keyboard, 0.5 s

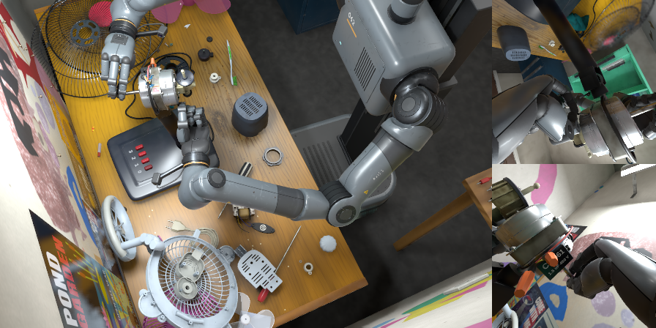R -255 988 576, -14 58 -80, 4 -81 -59, 1, tips 17 39 122, 24 56 125, 6 57 124, -14 43 56. L -113 1017 573, -21 -60 77, -16 -76 -63, 0, tips 17 -39 107, 24 -50 108, 6 -45 65, -13 -42 58. Base. Camera 1384, 3 93 38, 100 -4 0

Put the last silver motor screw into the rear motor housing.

R> x1 L> a6 r2 s1
